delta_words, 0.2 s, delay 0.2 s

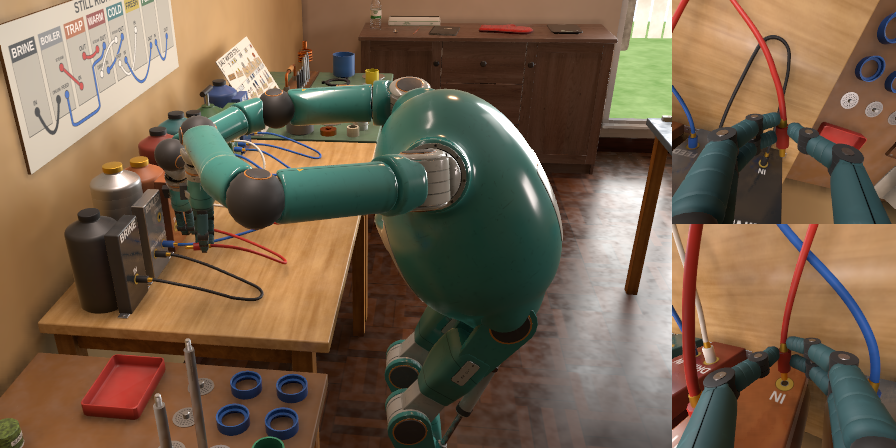R -363 751 1486, 3 93 38, -7 38 -92, 7, tips 0 -13 145, 12 10 146, -12 13 147. L -284 666 1234, -6 100 -1, 15 0 -99, 7, tips 0 12 144, 12 -11 146, -12 -14 146. Base. Camera 821, -1 45 89, 100 2 0

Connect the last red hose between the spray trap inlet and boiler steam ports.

R left 14 away 2 tipaway 0 close 7t500524487i500482491m500480491 L right 0 tipaway 0 close 7t500478488i500518491m500518492
